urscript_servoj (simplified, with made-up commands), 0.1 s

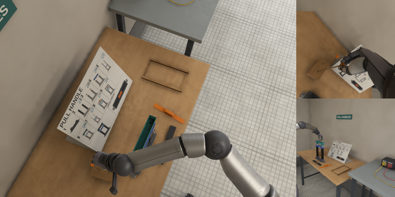R joints 114 13 62 77 -91 -49 54, 608 58 279, 0 0 -100, 97 26 0, 7, tips 13 31 104, 18 50 106, 4 50 106, -8 34 55. Torso joints 782. Base. Camera 386 81 1349, 22 -30 -93, -78 -62 1
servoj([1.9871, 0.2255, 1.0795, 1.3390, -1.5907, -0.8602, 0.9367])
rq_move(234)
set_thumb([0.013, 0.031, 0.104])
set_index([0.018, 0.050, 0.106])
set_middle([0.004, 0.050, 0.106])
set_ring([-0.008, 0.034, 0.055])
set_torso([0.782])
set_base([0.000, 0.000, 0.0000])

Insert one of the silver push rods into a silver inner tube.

servoj([2.0615, 0.2580, 1.1470, 1.3144, -1.4957, -0.9578, 0.8299])
rq_move(255)
set_thumb([0.013, 0.040, 0.101])
set_index([0.018, 0.045, 0.104])
set_middle([0.004, 0.046, 0.104])
set_torso([0.783])
